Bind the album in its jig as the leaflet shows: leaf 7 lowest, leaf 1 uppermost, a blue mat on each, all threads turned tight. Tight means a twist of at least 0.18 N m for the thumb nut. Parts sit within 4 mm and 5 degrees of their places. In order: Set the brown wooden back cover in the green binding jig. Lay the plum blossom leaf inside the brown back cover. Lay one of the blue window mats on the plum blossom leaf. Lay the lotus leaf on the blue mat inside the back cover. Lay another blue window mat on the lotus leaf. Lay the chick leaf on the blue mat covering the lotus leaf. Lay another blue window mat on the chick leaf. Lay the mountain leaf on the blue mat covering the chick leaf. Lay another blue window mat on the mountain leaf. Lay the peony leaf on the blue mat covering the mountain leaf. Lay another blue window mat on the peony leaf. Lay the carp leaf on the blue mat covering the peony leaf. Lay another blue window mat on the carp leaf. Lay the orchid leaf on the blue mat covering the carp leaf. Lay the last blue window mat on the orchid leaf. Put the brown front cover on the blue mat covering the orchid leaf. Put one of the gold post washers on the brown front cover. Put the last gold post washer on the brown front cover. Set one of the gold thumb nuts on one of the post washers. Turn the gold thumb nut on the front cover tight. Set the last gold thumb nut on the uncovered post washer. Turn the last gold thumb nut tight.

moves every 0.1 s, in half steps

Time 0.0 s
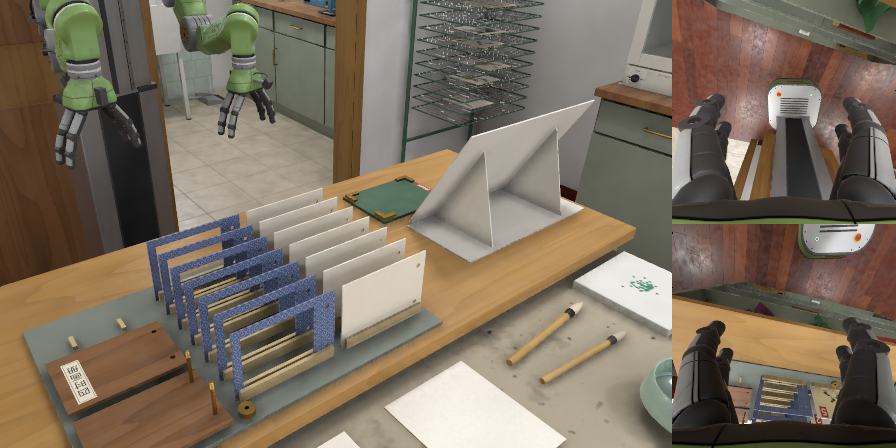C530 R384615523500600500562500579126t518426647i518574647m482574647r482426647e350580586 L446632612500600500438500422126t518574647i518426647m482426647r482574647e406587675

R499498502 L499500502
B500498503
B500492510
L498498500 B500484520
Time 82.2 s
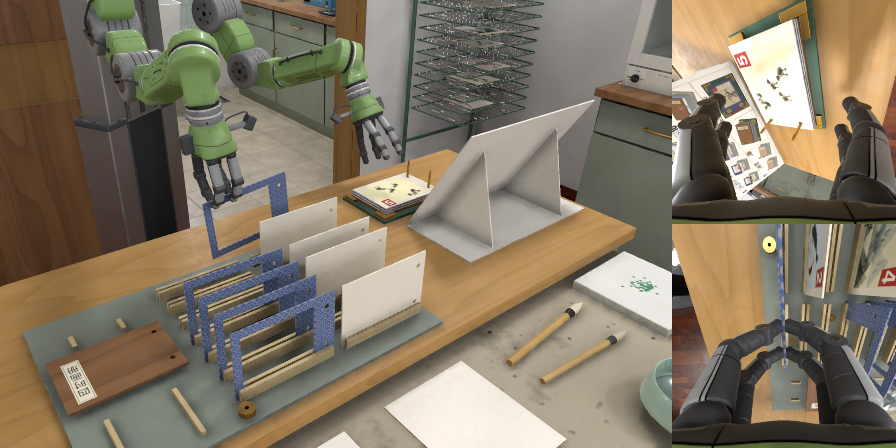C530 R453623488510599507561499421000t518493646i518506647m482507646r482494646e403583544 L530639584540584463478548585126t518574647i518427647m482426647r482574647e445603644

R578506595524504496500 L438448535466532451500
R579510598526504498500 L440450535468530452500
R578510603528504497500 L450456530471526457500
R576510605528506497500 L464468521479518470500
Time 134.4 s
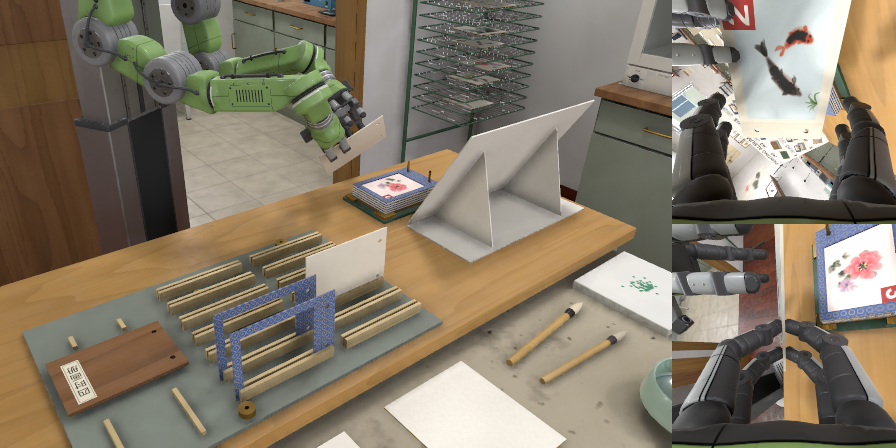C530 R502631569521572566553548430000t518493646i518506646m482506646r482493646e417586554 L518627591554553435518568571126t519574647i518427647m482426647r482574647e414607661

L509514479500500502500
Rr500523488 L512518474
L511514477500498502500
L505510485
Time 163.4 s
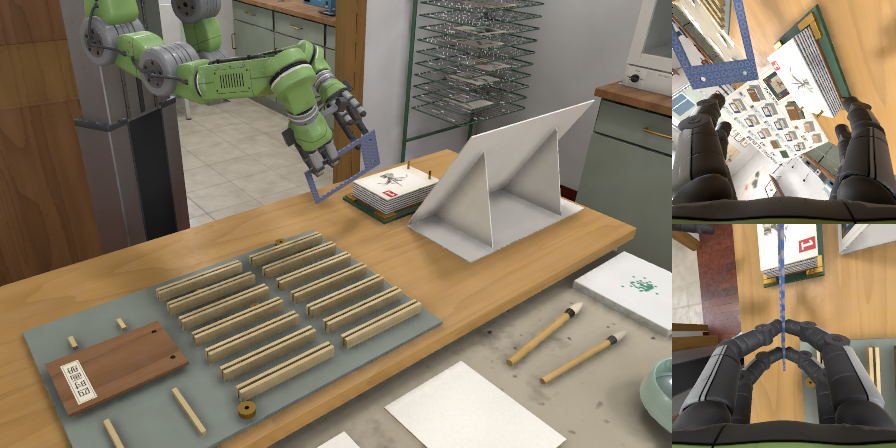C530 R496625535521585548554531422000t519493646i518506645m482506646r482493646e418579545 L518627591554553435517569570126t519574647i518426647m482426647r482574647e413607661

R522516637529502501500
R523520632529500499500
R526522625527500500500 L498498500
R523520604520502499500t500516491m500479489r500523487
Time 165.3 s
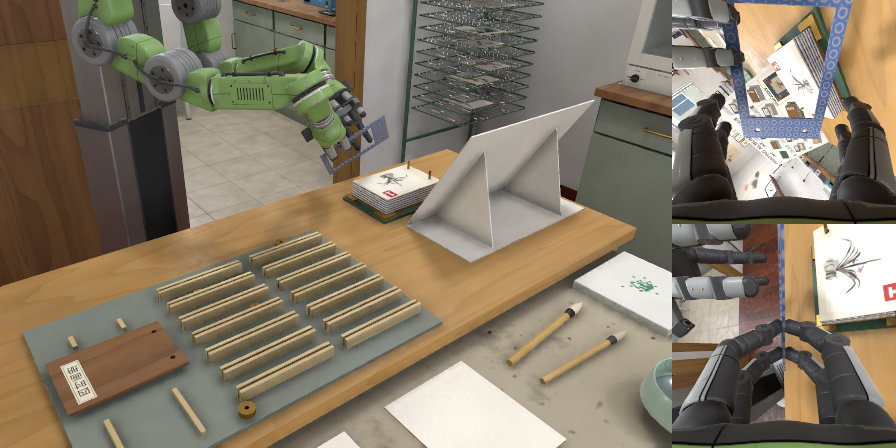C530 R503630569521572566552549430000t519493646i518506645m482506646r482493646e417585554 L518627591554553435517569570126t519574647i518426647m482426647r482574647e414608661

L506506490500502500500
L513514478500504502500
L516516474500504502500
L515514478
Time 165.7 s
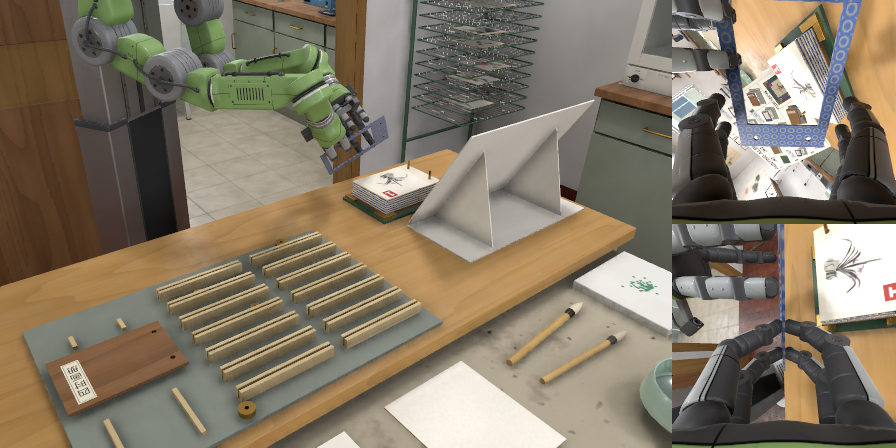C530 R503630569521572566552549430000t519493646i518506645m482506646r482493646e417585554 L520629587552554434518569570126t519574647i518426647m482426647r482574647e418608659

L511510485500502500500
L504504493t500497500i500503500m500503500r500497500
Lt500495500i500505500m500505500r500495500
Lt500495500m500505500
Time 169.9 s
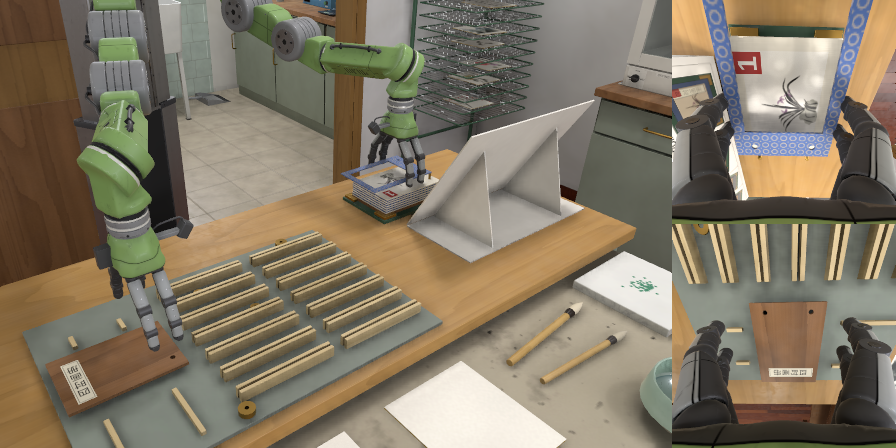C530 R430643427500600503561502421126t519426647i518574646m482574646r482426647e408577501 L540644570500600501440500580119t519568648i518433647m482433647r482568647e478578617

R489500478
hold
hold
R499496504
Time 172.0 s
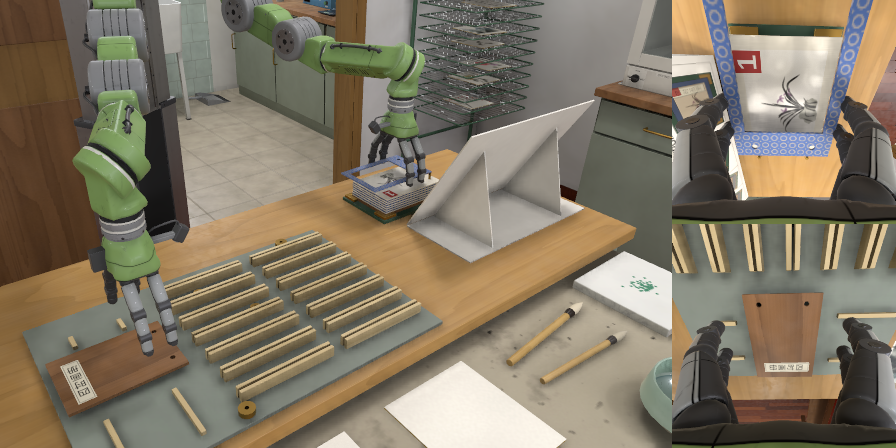C530 R429643425500600500561500421126t519426647i518574646m482574646r482426647e408576500 L540644571500600501440500580119t519568648i518433647m482433647r482568647e478578617

R497536505 L516500517499500502500t500475503i500538503m500538503r500460503
R497556505 L529502526i500539503m500539503r500459503
R497562503 L534504531
R497554505498498500500 L526506525498500500500
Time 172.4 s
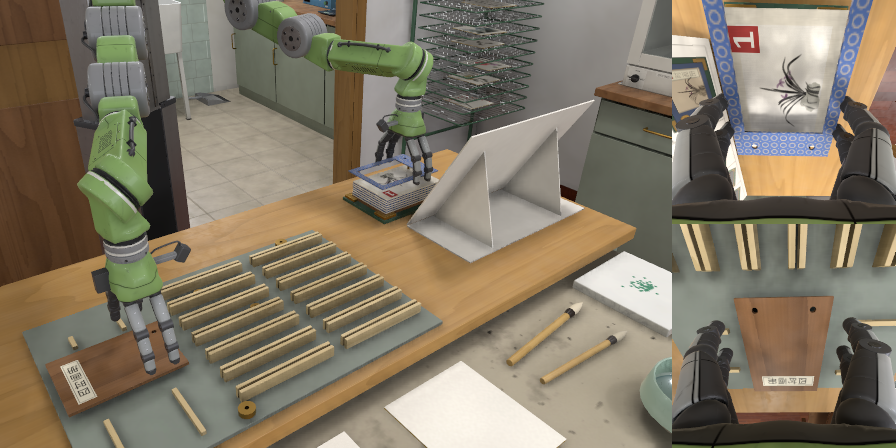C530 R429654425500600501561501421126t519426647i518574646m482574646r482426647e408577498 L545645575499600500440499580118t519568647i518433647m482433647r482567647e482576618

R499538502 L514510515
R499522504 L502520508
R497512505t500503500i500497500m500497500r500503500 L499526504
Rt500509500i500495500m500495500r500505500 L497524505
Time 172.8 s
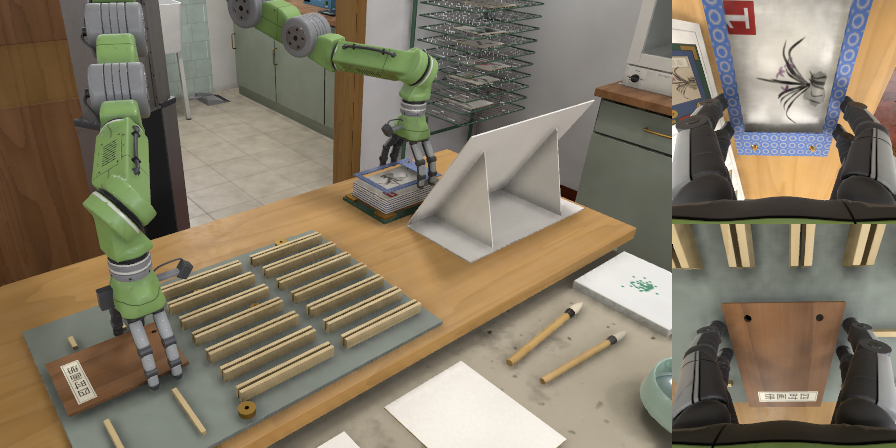C530 R429660425500600500562500421126t519427647i518573647m482573647r482427647e408577498 L547649576498600499440500580118t519568647i518433647m482433647r482567647e484576619

Rt500509500i500495500m500495500r500505500 L497514503t500482503i500529504m500529504r500470504
Rt500503500i500495500m500495500r500505500 L497508503t500494502i500510503m500510503r500490503
Rt500501501i500493502m500494502r500506502 Lt500501500i500499500m500499500r500501500
Rt500512504i500478505m500479505r500520505 Lt500501500i500499500m500499500
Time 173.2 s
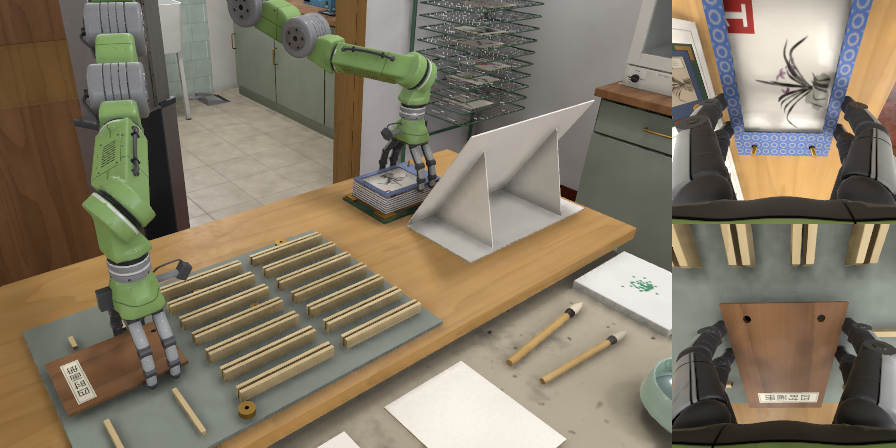C530 R428661425500600500562500421123t519431647i518569646m482569646r482431646e408577498 L547651576499600499440500580122t519569647i518431647m482431647r482569647e484576619

R500498502t500523504i500464504m500465504r500535504 Lt500501500i500499500m500499500r500501500
Rt500527503i500460503m500461503r500541503 Lt500502501i500499501m500499501r500501501
Rt500527503i500461503 Lt500503500i500498501m500498501r500503501
hold
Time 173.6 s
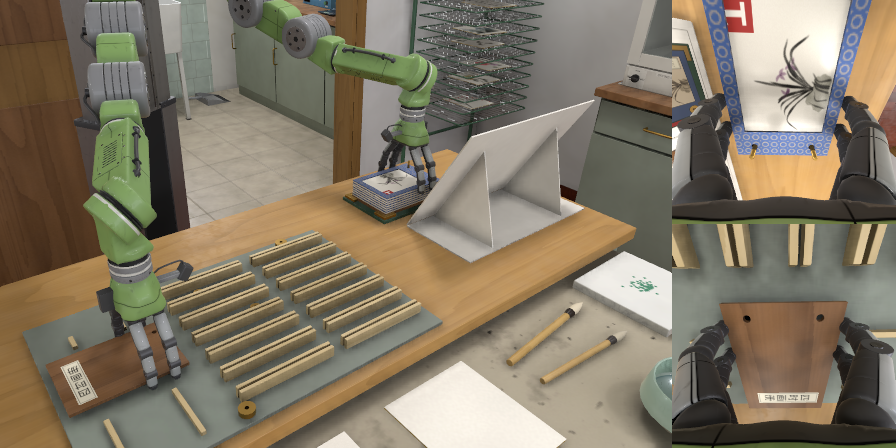C530 R429661425500600500562500421119t519433647i518567647m482567647r482432647e408577497 L547652576499600499440500580126t519572648i518428647m482428647r482572647e484576619

Li500499500m500499500r500501500
Li500499499m500499499r500500499
R499496504 L499496504r500501499
R499492504 L499492504t500501499
R499486506 L497486507t500501500i500499500m500499500
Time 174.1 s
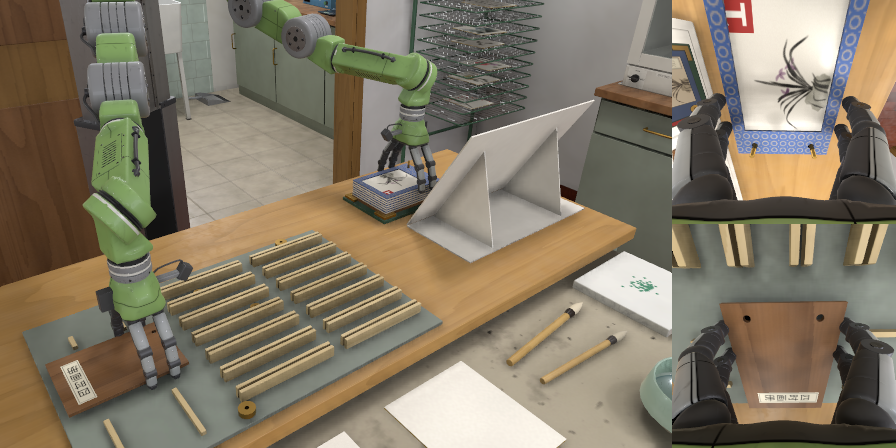C530 R429661425500600500562500421119t519433647i518567647m482567647r482432647e408577497 L547651576499600499440500580126t519573647i518427647m482427647r482573647e484576619

R505474511500502498500 L491472523500498500500i500499500
R513462522500504500500 L482460543e474528529
R534454547500506500500e511534545 L472456574500496500500
R555456575500508500500 L466456599500494498500
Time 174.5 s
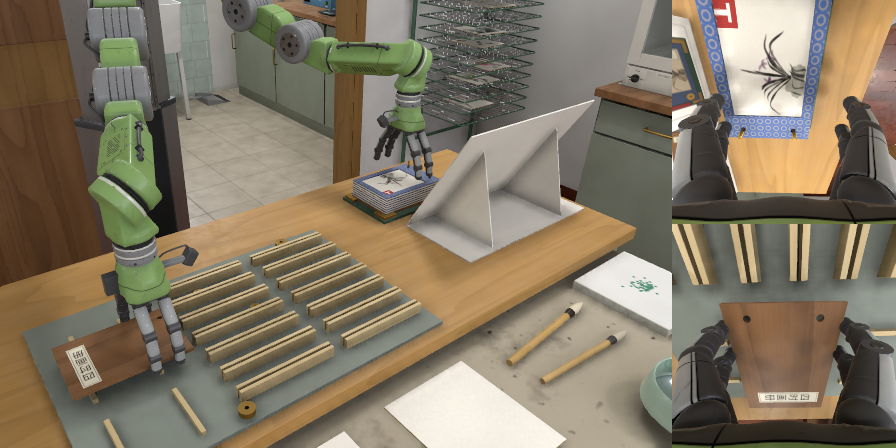C530 R432654429500600500559500420119t519433647i518567647m482567647r482432647e409581503 L545644584499600499438500579126t519574647i518426647m482426647r482574647e478582625

R572468596500510500500 L463462614500492500500
R582474604500512500500 L465464619500492502500
R585480605502514500500 L469468620500492502500
R587484605502514500500 L469470622502492501500
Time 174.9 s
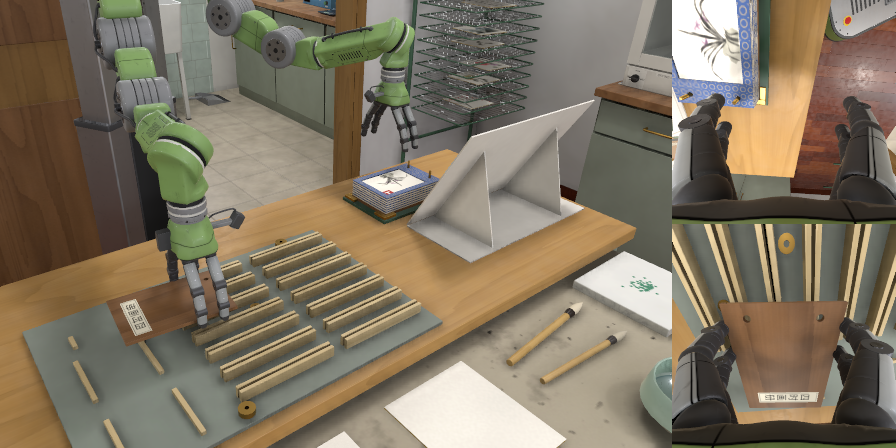C530 R448648450500600499552499415119t519433647i518567647m482567647r482432647e412590519 L537636608500600498434502575126t519574647i518426647m482426647r482574647e467588638

R587486605502512500500 L469472622502492501500
R585488605502512500500 L469472622502492501500
R587486605502514500500 L468472623502492501500
R587486607500514500500 L468470623502492501500
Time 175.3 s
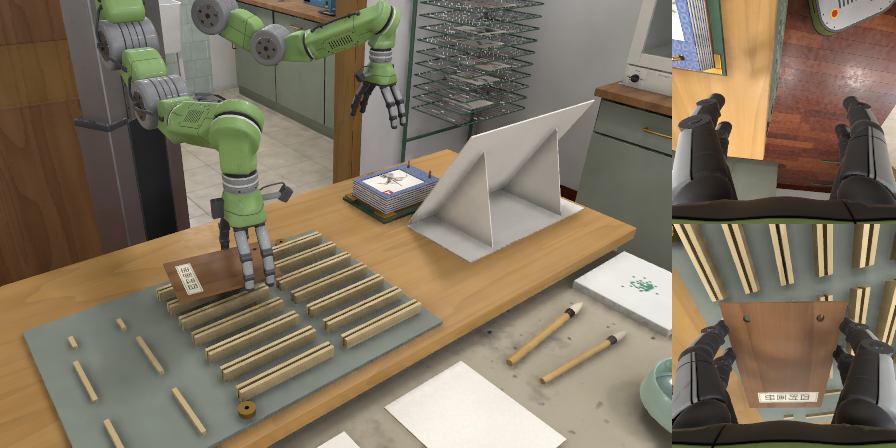C530 R466646471500600499544499410119t519433647i518567647m482567647r482432647e417592531 L531630633501600499430501571126t519574647i518426647m482426647r482574647e458588649

R587486607500512500500 L470472616502492501500
R587486607502512500500 L474474605502494501500
R587486605502514500500e534494531 L480480579500496502500
R584486603502514500500 L486488553500496502500
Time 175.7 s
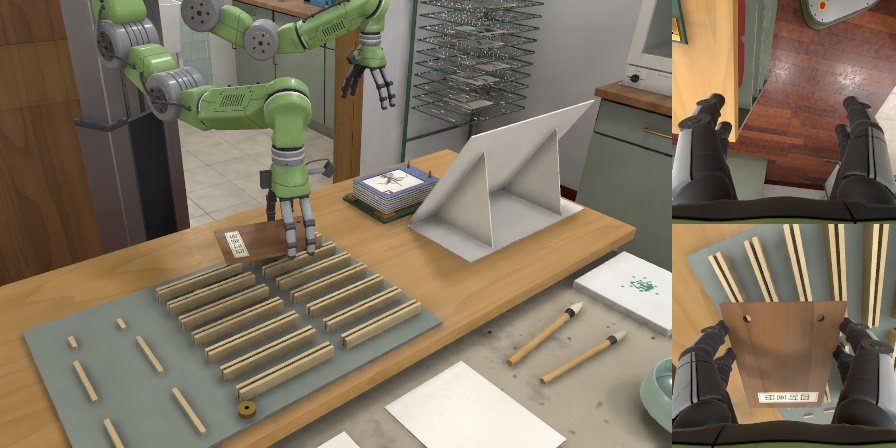C530 R484643493500600499535499406119t519433647i518567647m482567647r482432647e423590539 L526625653500600499427501568126t519574647i518426647m482426647r482574647e452586655

R584486603502512500500 L491496525
R584486603502512500500
R581488598500512500500e528488516 L498498500e496470499
R575486591500512498500
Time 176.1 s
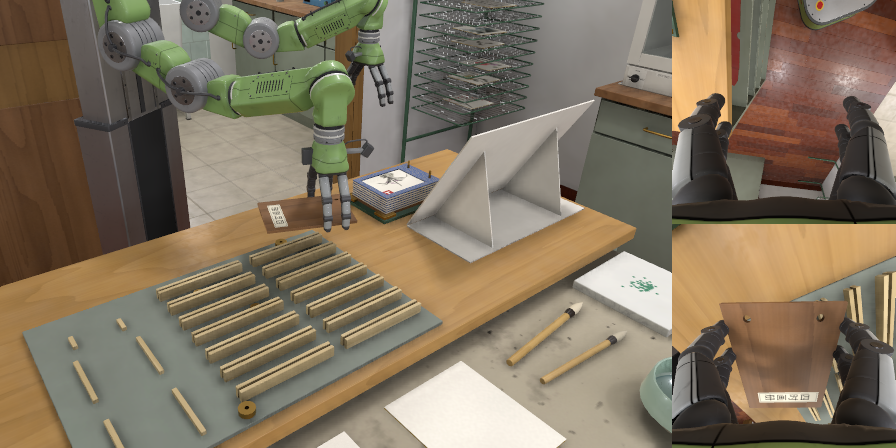C530 R502641514499600499526499404119t519433647i518567647m482567647r482432647e431587545 L525624656499600499426500567126t519574647i518426647m482426647r482574647e451584655

R555488569501508498500
R533494546502506500500
R513496522
hold
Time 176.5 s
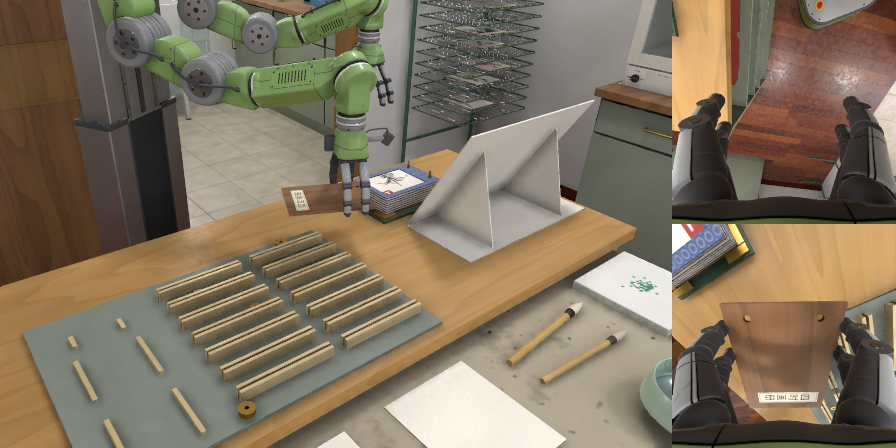C530 R510639525500600499522500402119t519433647i518567647m482567647r482432647e437585549 L525624657500600500426500567126t519574647i518426647m482426647r482574647e451582655

R496498499
hold
hold
hold
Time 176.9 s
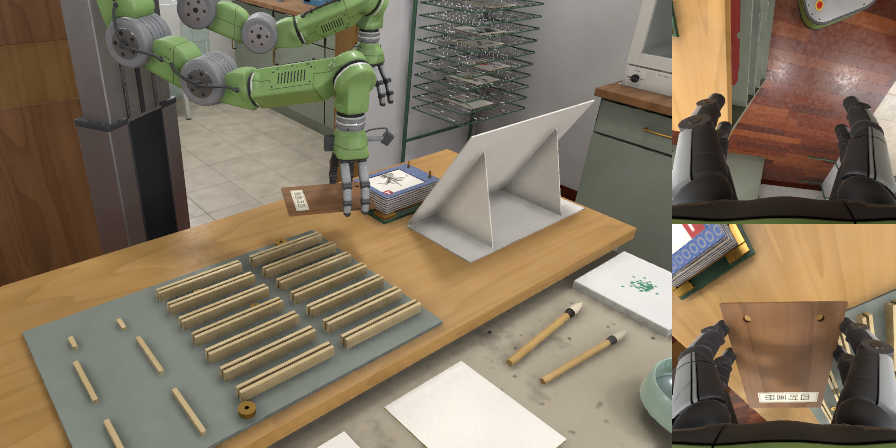C530 R510639525500600500522500402119t519433647i518567647m482567647r482432647e437585549 L525624657500600500426500567126t519574647i518426647m482426647r482574647e451582655

R498498499 L498500500
R497500497
hold
L498498499
hold
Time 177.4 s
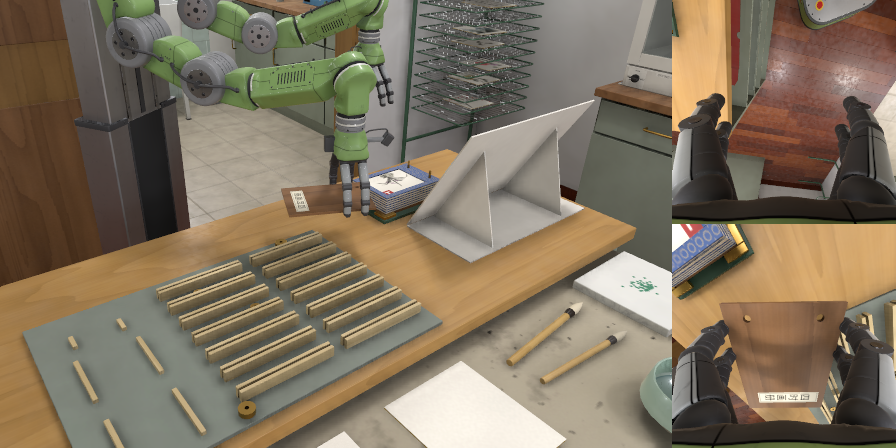C530 R510640525500600500522500402119t519433647i518567647m482567647r482432647e437585548 L525624657500600500426500567126t519574647i518426647m482426647r482574647e451582655

hold
B500499504
B502498515
B504496531
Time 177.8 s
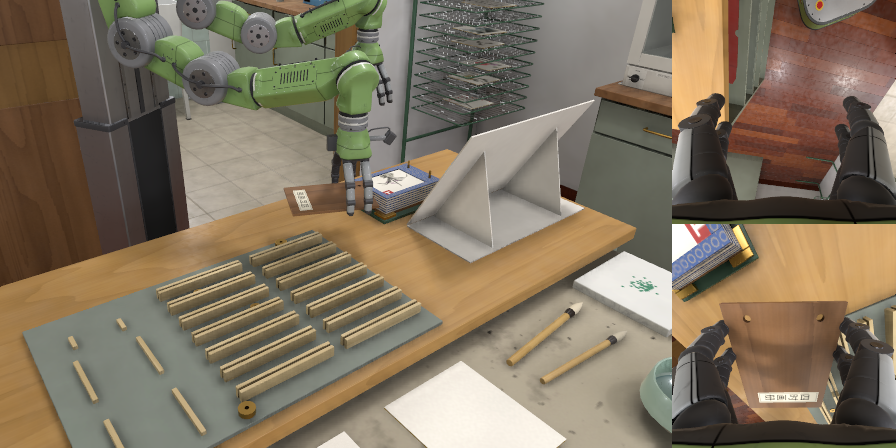C530 R513639527500600500524500403119t519433647i518567647m482567647r482432647e438585549 L524624660500600500424500565126t519574647i518426647m482426647r482574647e450582656

B506494546
B508492559
B510491568
B510491572
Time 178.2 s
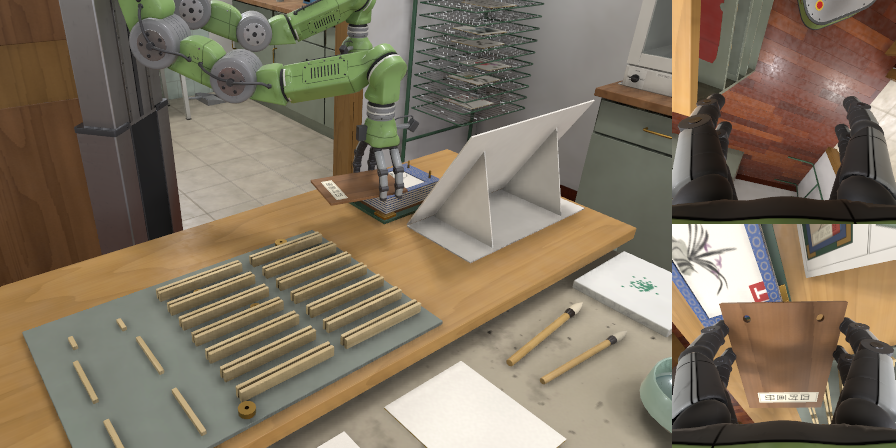C530 R529640546500600500541500409119t519433647i518567647m482567647r482432647e450585553 L517624678500600500414500551126t519574647i518426647m482426647r482574647e445582661

B510491572
B509492568
B508493560
B506495547
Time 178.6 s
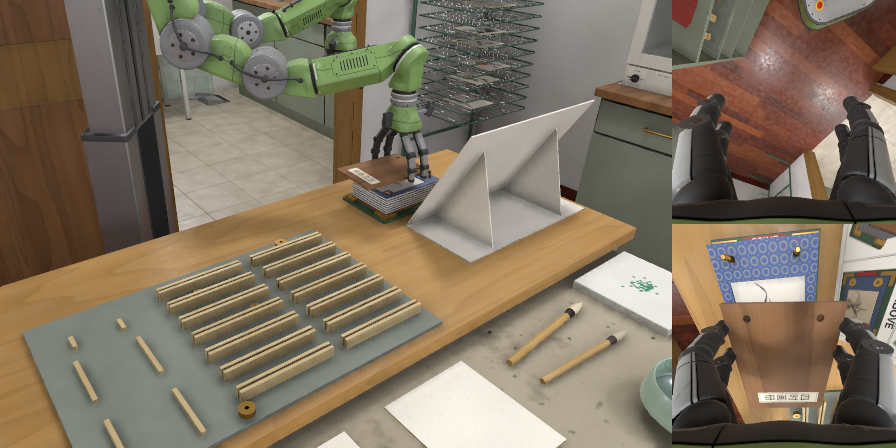C530 R542640569500600500557500418119t519433647i518567647m482567647r482432647e464585562 L505624696500600499406500534126t519574647i518426647m482426647r482574647e438582667

B504496532
B502498515
hold
hold
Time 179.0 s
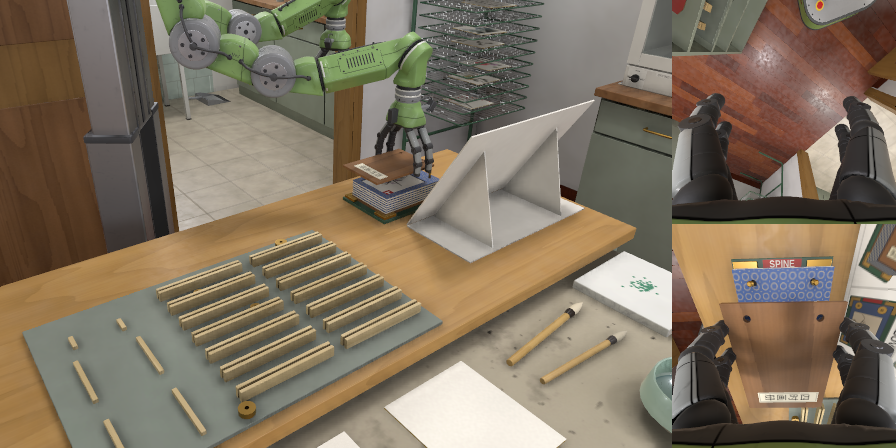C530 R544640574500600500561500421119t519433647i518567647m482567647r482432647e468585565 L502624700500600499405500530126t519574647i518426647m482426647r482574647e435582668

B500500501
hold
hold
hold
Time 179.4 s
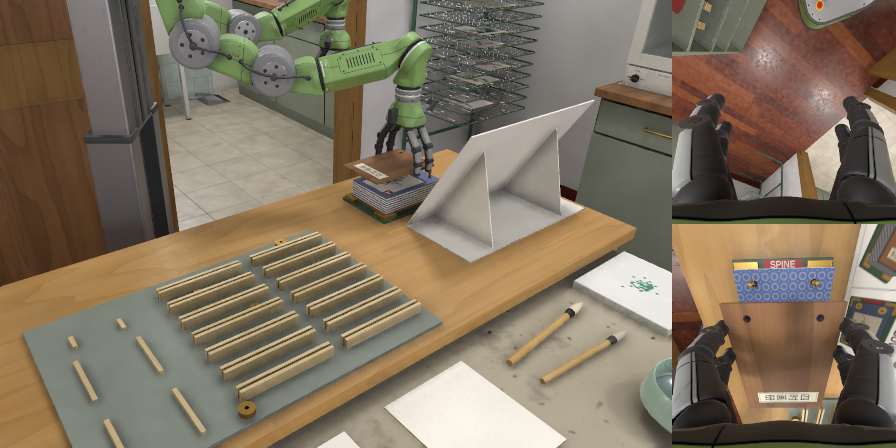C530 R544640574500600500561500421119t519433647i518567647m482567647r482432647e468585565 L502624700500600499405500530126t519574647i518426647m482426647r482574647e435582668

hold
R505502505
R513508511
R523514517499500502500
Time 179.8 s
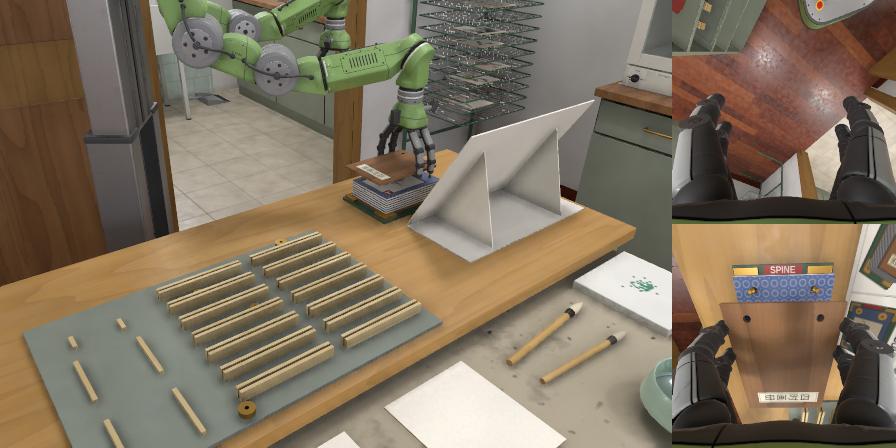C530 R546641576500600500561500421119t519433647i518567647m482567647r482432647e469584566 L502624700500600500405500530126t519574647i518426647m482426647r482574647e435582668

R527516520
R522514515
R510514508
R500512502
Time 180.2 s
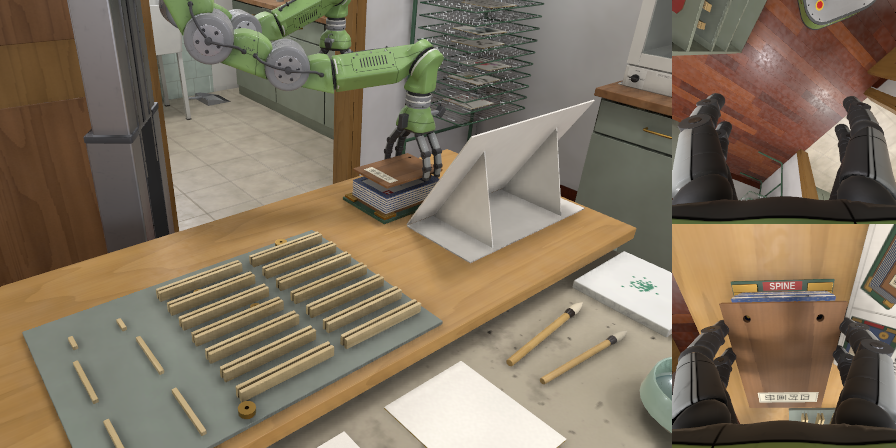C530 R551645579498600499561500421119t519433647i518567647m482567647r482432647e475582568 L502625700500600499405500530126t519574647i518426647m482426647r482574647e435582668

R498512500
R498516499
R498520499
R498518499
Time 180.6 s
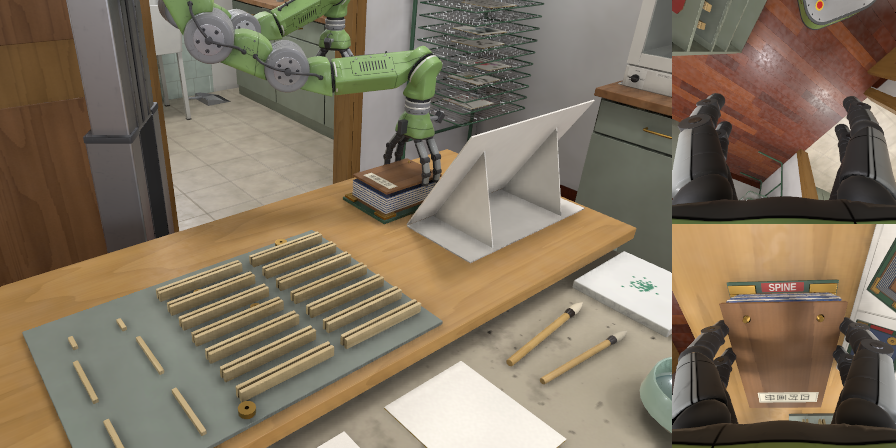C530 R550649579499600499561500421119t519433647i518567647m482567647r482432647e475583568 L502624700500600500405500530126t519574647i518426647m482426647r482574647e435582668

R498514500
hold
R496502499
hold
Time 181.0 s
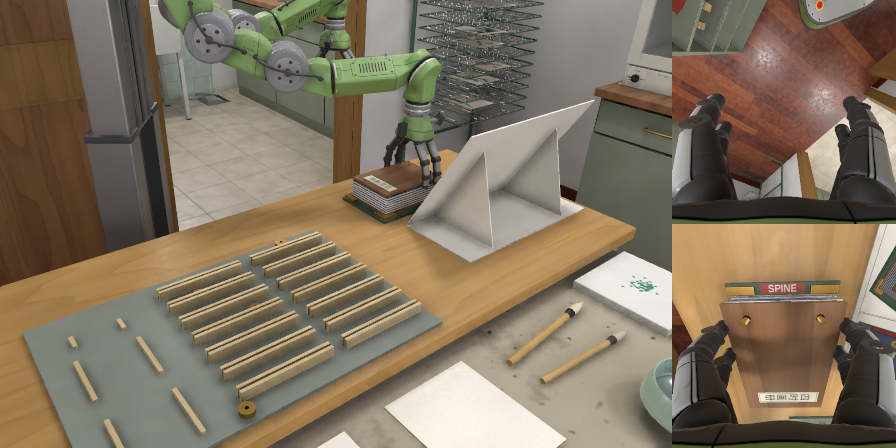C530 R551650579499600499561500421119t519433647i518567647m482567647r482433647e475583568 L502624700500600499405500530126t519574647i518426647m482426647r482574647e435582668

hold
Rt500519503i500470504m500471504r500531504
Rt500506501i500490502m500490502r500510502
Rt500499500i500501500m500501500r500499500
Rt500499500i500501500m500501500r500499500
Rt500499501i500501501m500501501r500499501
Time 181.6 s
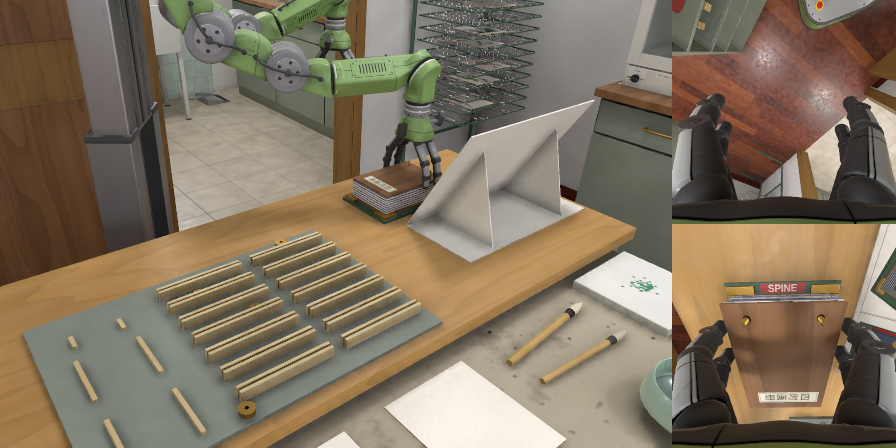C530 R550650579499600499561500421124t519430647i518570646m482570647r482430647e475583568 L502624700500600499405500530126t519574647i518426647m482426647r482574647e435582668

Rt500498501i500501501m500501501r500498501
Rt500497501i500503501m500502501r500498501
Rt500498500i500502500
Rt500498499m500501500r500499500
